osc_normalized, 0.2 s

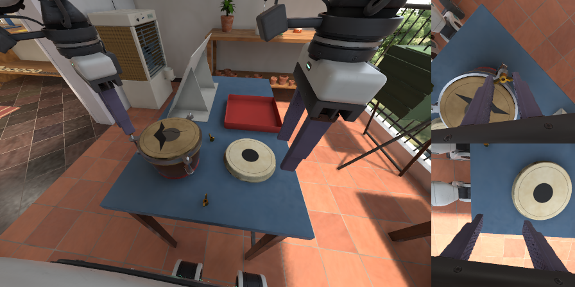R 361 -103 191, 0 0 -100, 100 -8 0, 70. L 408 286 169, -1 0 -100, 59 81 -1, 33. Base. Head 8 46. Camera 150 11 406, 69 10 -72, 14 -99 0

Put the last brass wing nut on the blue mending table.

[0.000, 0.000, 0.000, 0.000, 0.000, 0.000, -0.09, 0.005, 0.001, 0.063, 0.000, 0.000, 0.000, 0.64, 0.000, 0.000, 0.000, 0.000, 0.000]
